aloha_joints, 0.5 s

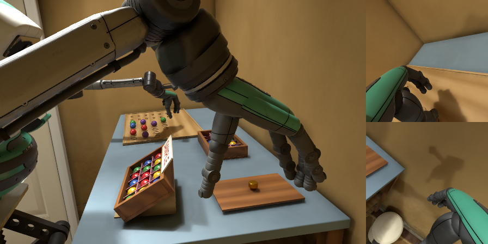R joints 114 82 -76 108 -97 81 -154, 519 -377 216, 0 0 -100, 100 0 0, 96, tips 15 -12 123, 21 106 124, 4 106 125, -13 107 122, -28 104 102. L joints 95 77 -82 97 41 -74 74, 591 519 85, 15 16 -98, -64 -73 -22, 38, tips 15 -20 124, 24 -73 126, 7 -73 126, -10 -40 66, -21 -40 59. Torso joints 172. Base. Camera 379 -637 377, 21 94 -28, 97 -23 -5
[1.662, 1.351, -1.424, 1.687, 0.721, -1.293, 1.296, 0.39, 0.015, -0.020, 0.124, 0.024, -0.073, 0.126, 0.007, -0.073, 0.126, -0.010, -0.040, 0.066, -0.021, -0.040, 0.059, 1.990, 1.430, -1.319, 1.879, -1.687, 1.409, -2.691, 1.00, 0.015, -0.012, 0.123, 0.021, 0.106, 0.124, 0.004, 0.106, 0.125, -0.013, 0.107, 0.122, -0.028, 0.104, 0.102, 0.172, 0.000, 0.000, 0.000]

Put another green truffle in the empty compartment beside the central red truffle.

[1.572, 1.558, -1.413, 1.507, 0.984, -0.804, 0.817, 0.39, 0.015, -0.021, 0.124, 0.024, -0.073, 0.126, 0.007, -0.073, 0.126, -0.010, -0.041, 0.066, -0.021, -0.040, 0.058, 1.990, 1.430, -1.319, 1.879, -1.687, 1.410, -2.691, 1.00, 0.015, -0.012, 0.123, 0.021, 0.106, 0.124, 0.004, 0.106, 0.125, -0.013, 0.107, 0.122, -0.028, 0.104, 0.102, 0.172, 0.000, 0.000, 0.000]
